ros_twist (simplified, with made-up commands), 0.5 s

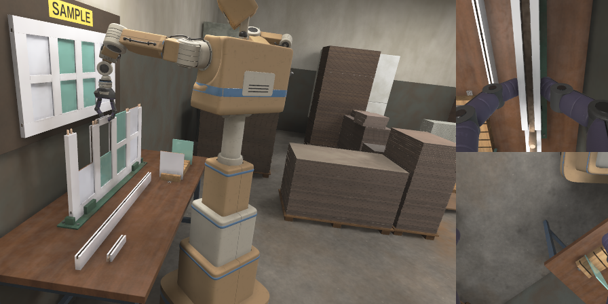R 172 -497 1293, 0 0 -100, 0 100 0, 126, tips 0 -74 146, 0 74 147. L 442 446 1120, -3 1 -100, 71 70 -2, 11, tips 0 12 145, 0 -15 146. Base. Camera -975 935 1453, 70 -65 -30, -65 -75 11

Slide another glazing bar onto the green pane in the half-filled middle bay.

right_twist: {linear: {x: 0.000, y: 0.000, z: 0.000}, angular: {x: 0.00, y: 0.00, z: 0.00}}
right_gripper: {position: 0.126}
right_thumb: {thumb_x: 0.000, thumb_y: 0.000, thumb_z: 0.000}
right_index: {index_x: 0.000, index_y: 0.000, index_z: 0.000}
left_twist: {linear: {x: 0.001, y: 0.000, z: -0.072}, angular: {x: -0.02, y: -0.03, z: 0.01}}
left_gripper: {position: 0.000}
left_thumb: {thumb_x: 0.000, thumb_y: 0.000, thumb_z: 0.000}
left_index: {index_x: 0.000, index_y: 0.000, index_z: 0.000}
cmd_vel: {linear: {x: 0.000, y: 0.000}, angular: {z: 0.000}}
